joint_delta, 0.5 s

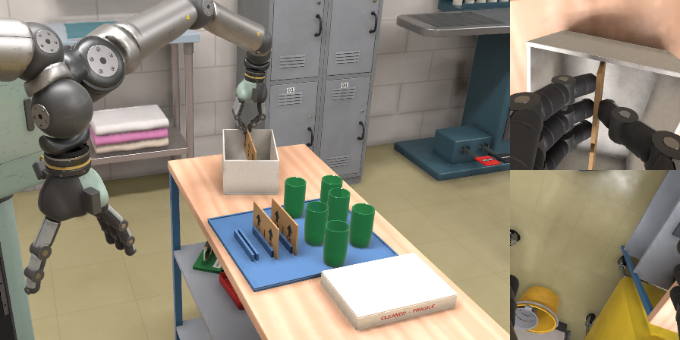R joints 129 19 -105 118 -71 32 100, 409 -35 1052, 0 0 -100, 0 100 0, 126, tips 0 -75 145, 23 74 147, 0 74 147, -23 74 147. L joints 33 110 -113 50 -32 58 -75, -56 855 872, -8 -10 -99, 64 76 -13, 0, tips 0 10 144, 23 -7 146, 0 -7 146, -23 -7 146. Torso joints 688. Base. Camera 1080 -439 1569, -58 69 -44, 75 66 3

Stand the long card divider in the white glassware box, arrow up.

R500500500500500500500500 L553460429479554479494501t500488495i500506497m500506497r500506497 B500500500
